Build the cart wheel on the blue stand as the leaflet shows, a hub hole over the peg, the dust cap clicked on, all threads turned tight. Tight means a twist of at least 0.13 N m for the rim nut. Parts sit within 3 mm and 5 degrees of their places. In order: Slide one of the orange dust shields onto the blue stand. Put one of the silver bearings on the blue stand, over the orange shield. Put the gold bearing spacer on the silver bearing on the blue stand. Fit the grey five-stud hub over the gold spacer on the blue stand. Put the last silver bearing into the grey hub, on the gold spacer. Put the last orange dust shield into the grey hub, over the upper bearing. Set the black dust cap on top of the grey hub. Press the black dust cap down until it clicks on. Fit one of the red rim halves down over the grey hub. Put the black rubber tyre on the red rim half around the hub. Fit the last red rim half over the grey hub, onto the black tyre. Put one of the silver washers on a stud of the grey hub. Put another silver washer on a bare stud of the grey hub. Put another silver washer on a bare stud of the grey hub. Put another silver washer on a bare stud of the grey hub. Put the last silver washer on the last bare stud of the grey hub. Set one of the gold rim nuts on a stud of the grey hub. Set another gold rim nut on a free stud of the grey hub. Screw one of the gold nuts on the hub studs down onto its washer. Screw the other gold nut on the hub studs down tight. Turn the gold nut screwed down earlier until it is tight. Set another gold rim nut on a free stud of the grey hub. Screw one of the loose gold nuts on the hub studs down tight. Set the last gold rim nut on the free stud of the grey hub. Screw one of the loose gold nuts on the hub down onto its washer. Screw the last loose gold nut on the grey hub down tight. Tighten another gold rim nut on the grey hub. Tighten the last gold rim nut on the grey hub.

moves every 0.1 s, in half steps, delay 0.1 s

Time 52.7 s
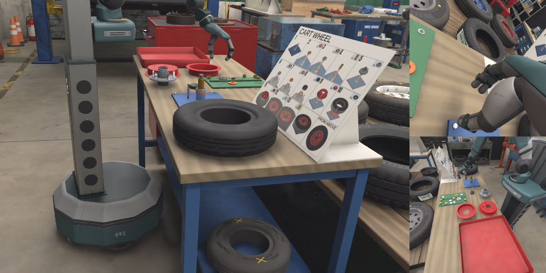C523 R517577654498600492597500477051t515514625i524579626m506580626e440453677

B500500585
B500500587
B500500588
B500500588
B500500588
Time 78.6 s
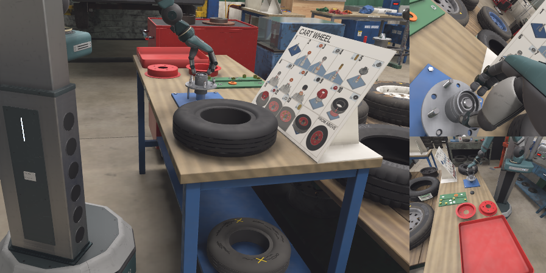C523 R498583610502600501599498510046t515516625i524577626m507576625e421458596

hold
R500494500
R500482500
R500472500t500501500
R500470500
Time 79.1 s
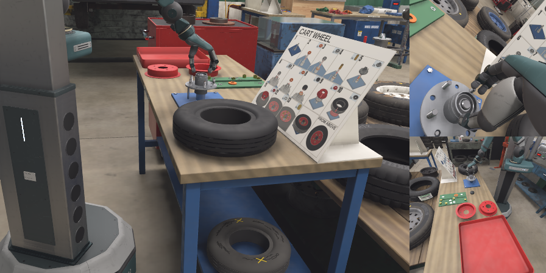C523 R498580610502600501599498510047t515516625i524578626m507578625e419456596

R500476500
hold
hold
hold
Rt500499500i499501500m500499500
Rt500493501i498508501m499490497
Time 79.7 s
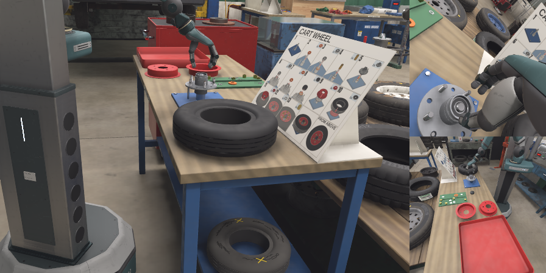C523 R498577610502600501599498510046t515517625i524578626m507578625e416455596

Rt500483501i495517501m498474480
Rt500477500i493524499m499469461
Rt500478498m501478456
Ri496512497m501490473
hold
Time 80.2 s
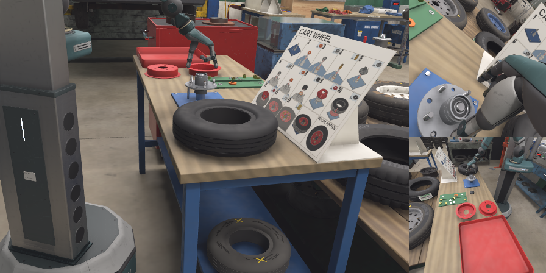C523 R498577610502600501599498510069t515490624i516603625m506544580e417455596

Rm500499494
hold
R507496513500498500500t500514501i499488502
R518490538500492500500t500516500
R534490566500486500500t500515498i500488501
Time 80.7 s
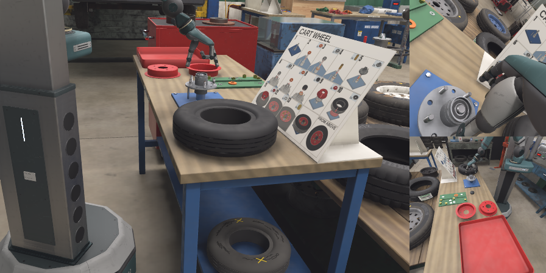C523 R500576613502600501599498513056t515499624i515596626m506543574e417455597

R546496589500482500500t500510492i500489492
R553508603499482502500t501512485i500490489
R555518607499482502500i501489485
R554528608500482500500t500506499i500494498m500500499
R552534607500484500500t500499499i501496493m500501500
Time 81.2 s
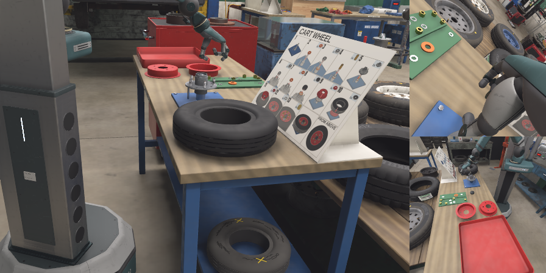C523 R513579637500600500596500528031t516515611i516580613m506543574e426464607

R549540604500486500500t499500497i500499495
R549546602500486500500t499500495m500500501
R550550600500488500500t500501496
R548554599500488500500
R547558595500490500500
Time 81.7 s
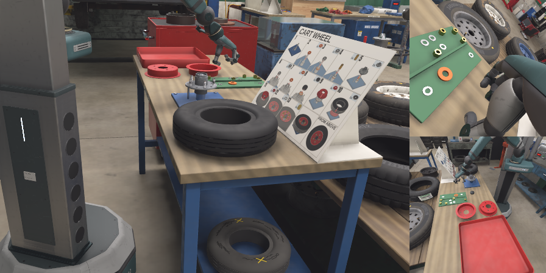C523 R526591662499600500592501539031t516516608i516579608m506543574e437484620

R544562588501490498500
R536558570501492498500
R523548547501494498500
R514532527
R506514512
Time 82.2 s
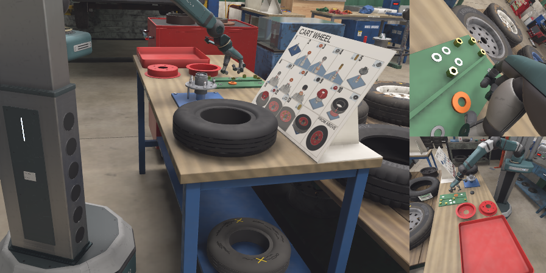C523 R534603678499600499589502545031t516516607i516579608m506543574e442506628

hold
hold
hold
R501526498
R503550497
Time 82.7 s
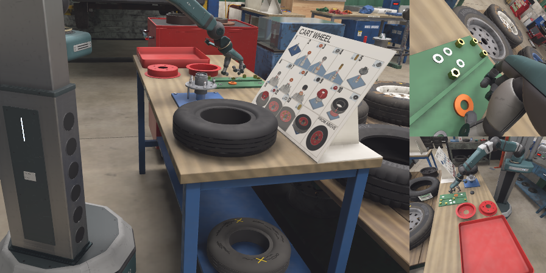C523 R534605678499600500589501545031t516516607i516579608m506543574e443508628

R501556498
R501540498
R498522499
R498510499500500500500
hold
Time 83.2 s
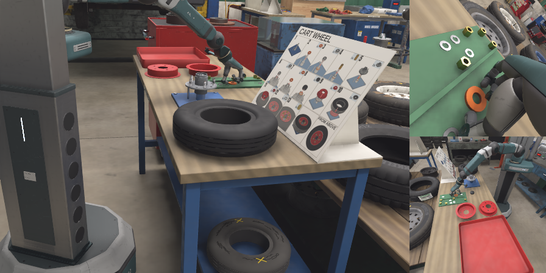C523 R534614678499600500589501545030t516516607i516579607m506543574e444515628

hold
Rt501504499i501495500
hold
Rt501505499
Rt500504500i500495501
hold
Rt500502500i500496501
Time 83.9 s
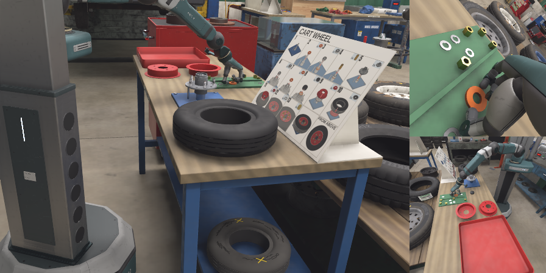C523 R535614678499600500589501545022t516521606i517573607m506543574e444515628

Rt500498500i500499500
R498504499t500501499i500498499m500500498
Rm500500497
Rt500503499i500497499
Rt500503500i500497500m500500497
Rm501500497
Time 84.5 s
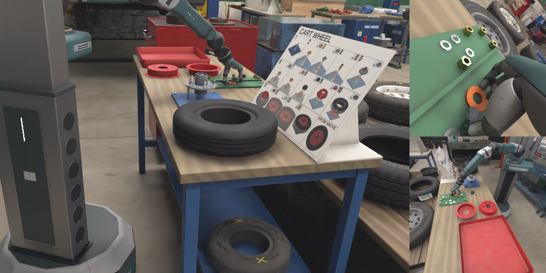C523 R534614678499600500589501545021t516522606i517571607m506543572e444515628

Ri500496500m501500497
R500490500m500500497
R500470500m500500497
R498450496t501504499i501496499m500500497
R495438491
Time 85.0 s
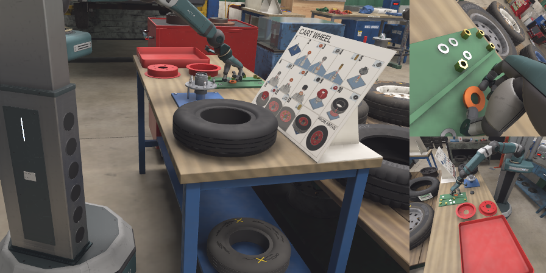C523 R535610678499600500589501545020t516522607i517570607m506543567e444513628

R486434473500502500500m500501498
R473434447500506500500
R459436423500508500500
R452440410499510502500
R451446406499512502500
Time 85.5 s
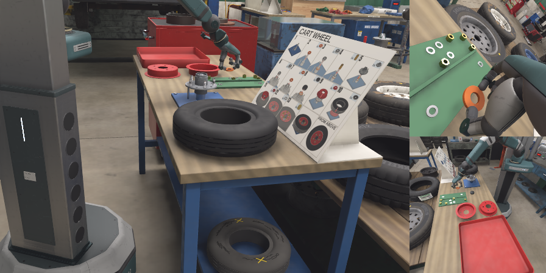C523 R527593664500600500592500540020t517522607i517570607m506544565e438486621

R450448403499512502500
R448450399499512502500
R448454396499514502500
R448460396499516502500
R448464396499516502500
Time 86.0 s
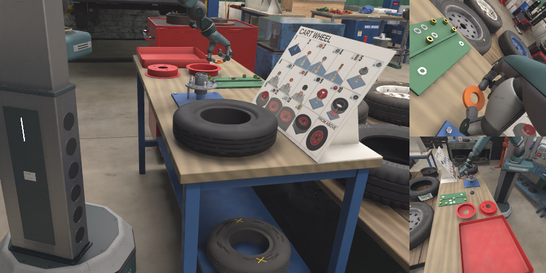C523 R513580639500600500596500529020t517522607i517570607m506544565e427466608

R448468393499516502500
R446476389499518502500
R450492397499518502500
R457514411499516502500
R471532438499512502500
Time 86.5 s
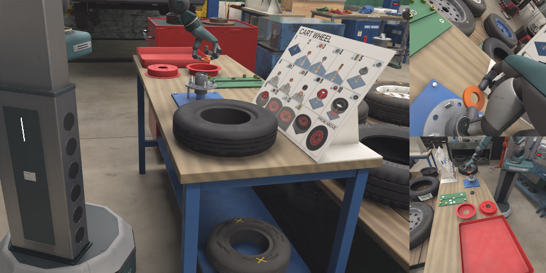C523 R500577614499600500599500515020t517522607i517570607m506544565e417455598

R487542466
R497536487
R501518496
hold
hold
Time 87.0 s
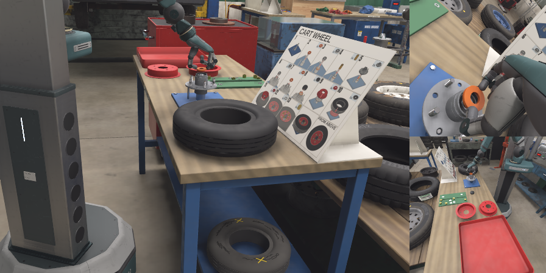C523 R498583610499600500599501512020t517522607i517570607m506544565e421458597

hold
R501506498496496505500
R503510497492492509500
R503516497492492509500
R503518497495494506500
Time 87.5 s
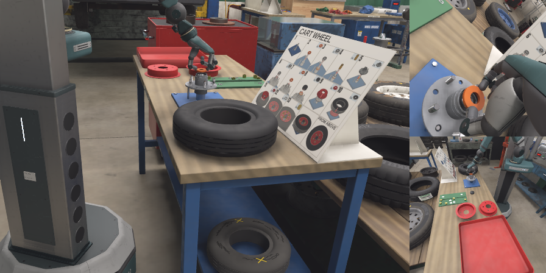C523 R498585609494600496599506516020t517522607i517570607m506544565e422459597

R501518498
R501512498
R500506500
hold
hold
Rt500502499i500498500
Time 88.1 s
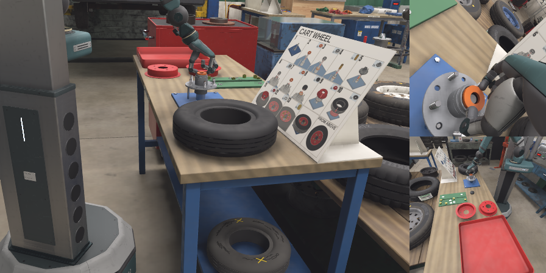C523 R498587609494600495598507517020t517522607i517570607m506544565e424460597

Rt500501500i500500501
Rt500498500i500502500
Rt499495500i499505500
Rt497494500i499507500m500499502
Rt499496500i499507501m500499505
Rt500499500i499505501m500499507
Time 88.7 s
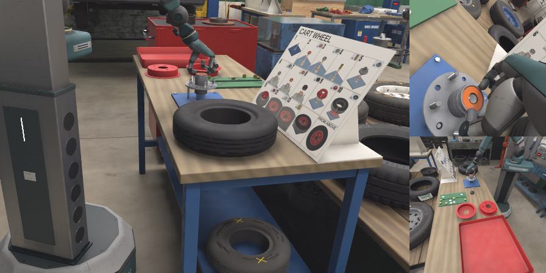C523 R498588609493600495598507517028t516517607i517575607m507544566e424461597

Ri500501501m500500506
R500490500m500500505
R500472500i500499500
R500458500
R500454500
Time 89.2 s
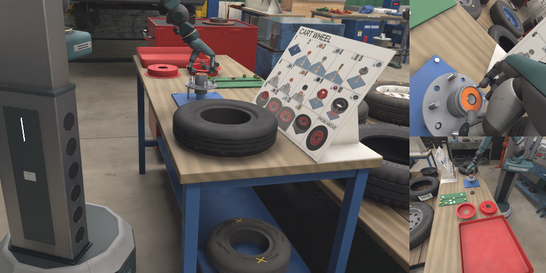C523 R498584609493600495598508517029t516517607i516577608m506543574e421458596

R500464500
R500482500
hold
hold
R500492500
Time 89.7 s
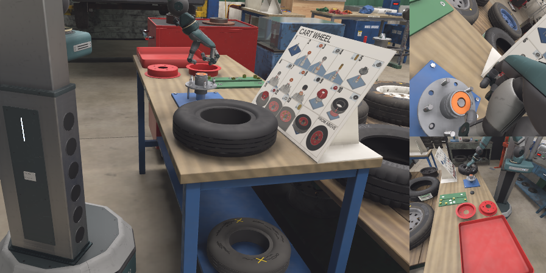C523 R498578609493600495598508517028t516517607i516577608m506543574e418456596

R500486500
R500488500
hold
hold
hold
hold
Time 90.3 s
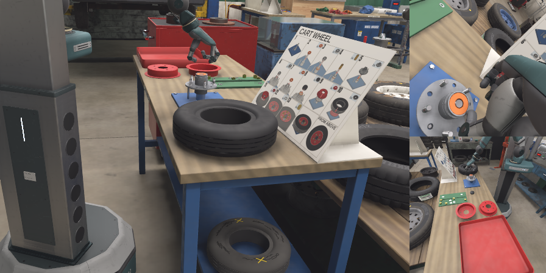C523 R498576609493600495598508517028t516517607i516577608m506543574e417455596

Rt500499503i500503505m499500504
Rt502491512i501512514m499502521
Rt501481516i503522516m498522542
Rt497475512i505523510m500555545
Rt498481505i506515503m501554530
Rt500489501i505506501m502542510
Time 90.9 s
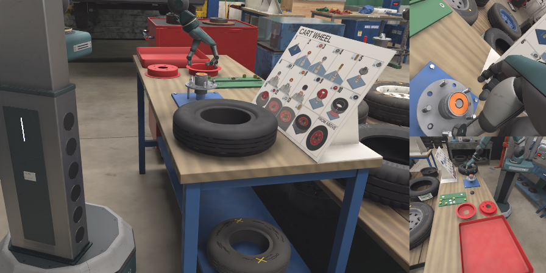C523 R498577609493600495598508517087t515493623i520604624m505586625e417455596

Rt500496500i503502500m501520500
Rt500498499
Rt499499500
R499498504t499506501i500493501m500493500
R497496523500496500500t499517501i500484501m500487500
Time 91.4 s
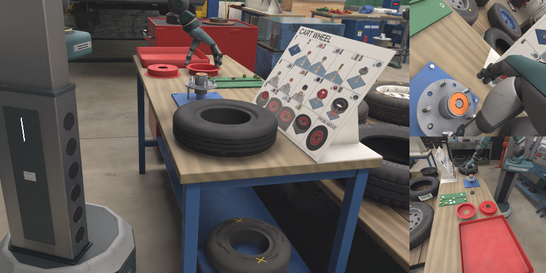C523 R498576609493600495598508517096t515489623i523604624m506605625e417455596

R493496546501492498500t500516501m500487500
R490502572503486497500t500512500i501488500m500488500
R487512592503482497500t500502500i500498500m500497500
R485524601503482497500t501513500i500492500m500491500
R485534601503482497500t500504500i500496500m500495500
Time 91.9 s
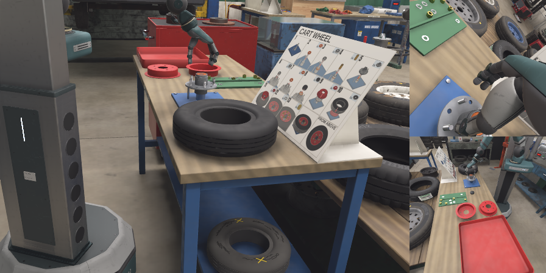C523 R496578627496600496596505529067t515507625i524587625m506589625e418456603

R484544598503484497500i500497500
R486550597504484498500
R487554592505486497500
R486558590504486495500
R486558581503486497500
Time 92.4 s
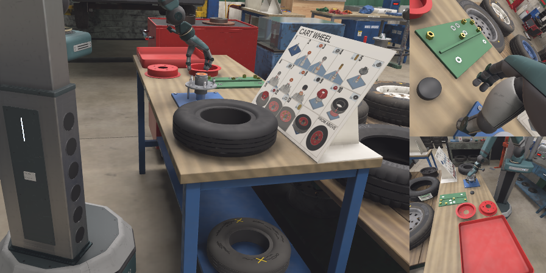C523 R493590648498600498591502541060t515510624i524584625m506585625e423463613

R487554572504488498500
R491542555504492498500
R494530536
R496514520501498498500
R496506507500498500500
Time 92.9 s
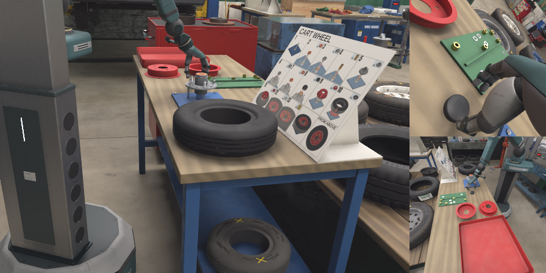C523 R491601663500600500588500548060t515510624i524584625m506585625e428473623

hold
hold
R500524497
R499548494
R500556497
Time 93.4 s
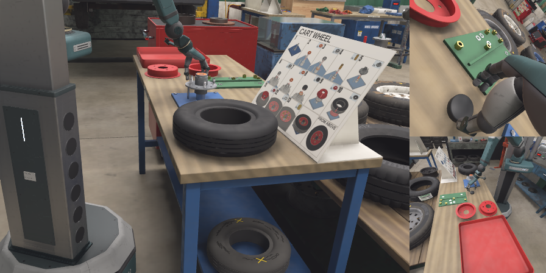C523 R491606662500600500587500549060t515510624i524584625m506585625e430477624

R501542498
R498522499
hold
hold
R500500500
Rt500504500i500495500m500495500
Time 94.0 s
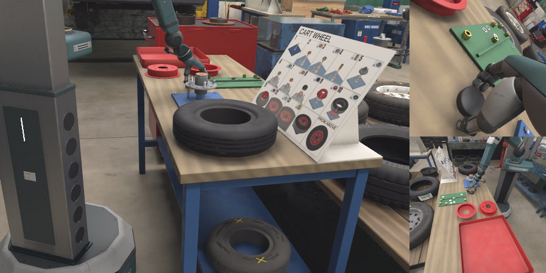C523 R491611662500600500587500549060t515510624i524584625m506585625e432481625

hold
Rt500504500i500495500m500495500
Rt500504500i500495500m500495500
Rt500504500i500495500m500495500
Rt500504500i500495500m500495500
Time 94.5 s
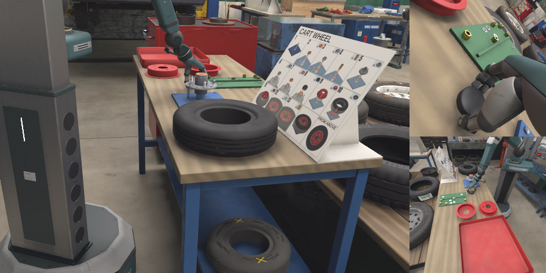C523 R491611662500600500587500549047t515515624i524577625m506577625e432481625

Rt500499500i500495500m500495500
Rt500503500i500499500m500499500
Rt501511498i500496499m500497499
Rt501520497i499494499m500494498
Rt501521496i499491498m500492497
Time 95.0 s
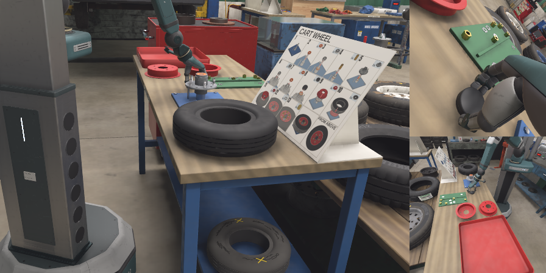C523 R491611662500600500587500549044t515516624i524575625m506576625e432481625

Rt501520496i499489498m500490497
Rm500489497
hold
hold
R501482496500502500500
R502460488
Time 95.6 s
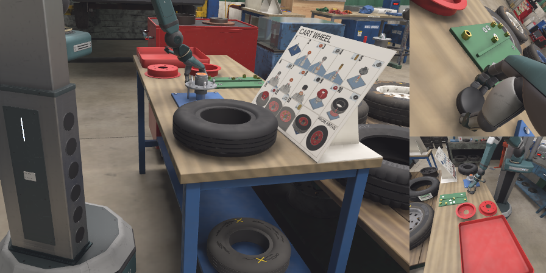C523 R491611662500600500587500549043t515517624i524575625m506575625e432480625

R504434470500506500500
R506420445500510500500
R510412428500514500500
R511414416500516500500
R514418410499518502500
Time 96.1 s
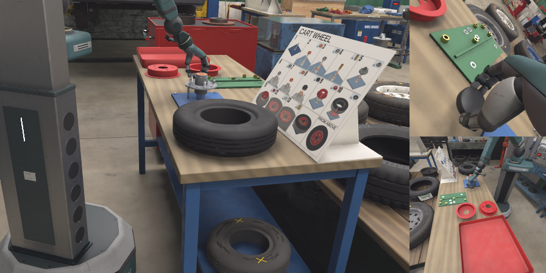C523 R493593650500600500591500541043t515517624i524575625m506575625e424464614

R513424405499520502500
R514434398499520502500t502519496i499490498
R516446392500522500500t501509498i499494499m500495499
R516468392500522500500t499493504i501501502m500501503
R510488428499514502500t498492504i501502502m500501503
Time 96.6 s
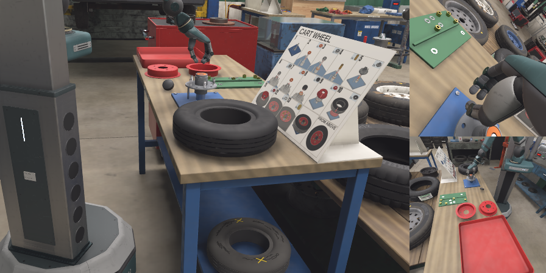C523 R496576626500600500597500524010t517539620i523562623m506563622e415454601

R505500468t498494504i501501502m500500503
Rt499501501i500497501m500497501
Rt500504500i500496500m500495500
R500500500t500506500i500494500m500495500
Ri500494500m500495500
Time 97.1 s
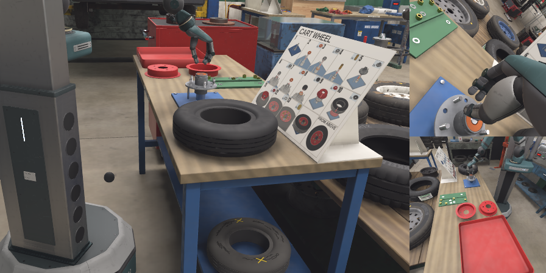C523 R497575619499600500598501520013t515533624i524562626m506562625e415454599

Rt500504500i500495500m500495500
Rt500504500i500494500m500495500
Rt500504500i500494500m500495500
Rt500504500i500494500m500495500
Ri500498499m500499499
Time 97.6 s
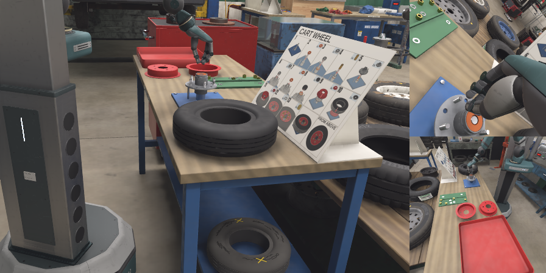C523 R497575620499600500598501520000t515540624i524553626m506554626e415454599

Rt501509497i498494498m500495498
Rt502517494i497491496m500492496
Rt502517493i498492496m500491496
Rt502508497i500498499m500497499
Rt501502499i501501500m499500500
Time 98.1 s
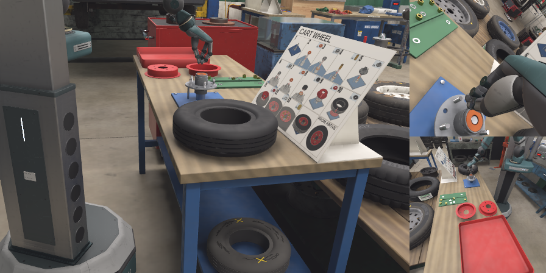C523 R497576620499600500598501520000t514543624i523547625m507550624e415454599

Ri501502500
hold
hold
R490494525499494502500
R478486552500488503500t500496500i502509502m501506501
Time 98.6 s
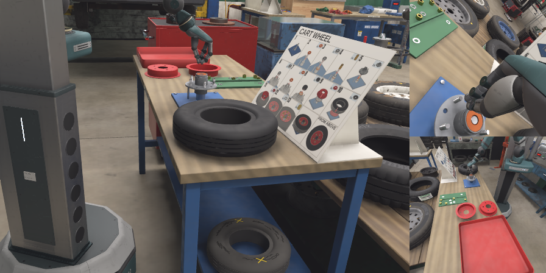C523 R496575620499600500598501520000t514541624i524548625m506551625e415454600

R467478582499482504500t500481501i503523503m501520502
R460474599498478506500t500472501i503532502m501530501
R454472607498476509500t500472500i500530499m500523500
R447474606498474509500i499518498m500517499
R443474605498474506500i498509498
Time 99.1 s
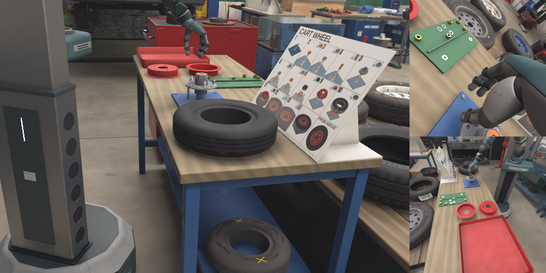C523 R487570642494600497593506537050t514514625i526579627m507578626e408451607

R437474606498474506500t501498500i498503499
R432474602496474507500
R426476597496474507500t501500500
R420478595496474507500
R417478592496474507500
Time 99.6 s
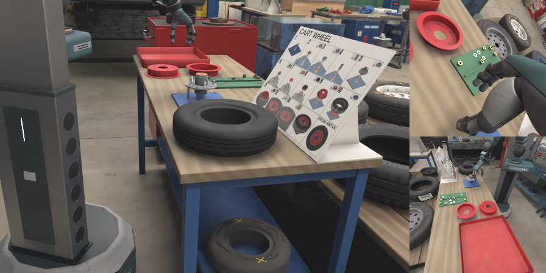C523 R473564664490599493582512556060t515510625i524584625m507585625e401449612

R415478588494474508500
R411478584494474508500
R404480579495474506500
R401480574495474506500
R398480569495474506500
